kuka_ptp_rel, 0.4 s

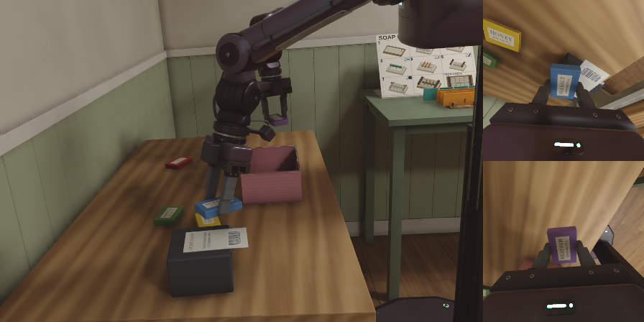R joints 79 55 -98 95 -73 -3 16, 459 -268 123, -6 7 -100, -92 -40 2, 49. L joints 88 51 -113 79 -56 -12 151, 585 374 123, 26 16 -95, -53 85 0, 49. Torso joints 829. Base. Camera 471 1202 483, 7 -95 -32, -100 -5 -7

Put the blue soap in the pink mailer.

R: PTP_REL {A1 -4.51, A2 -0.10, A3 5.02, A4 5.25, A5 0.18, A6 -7.78, A7 50.28}
R: GRIP(38.0)
L: PTP_REL {A1 -0.08, A2 -0.94, A3 -0.07, A4 19.68, A5 -2.49, A6 -8.86, A7 6.96}
L: GRIP(38.0)
SET_torso({t1 1.5})
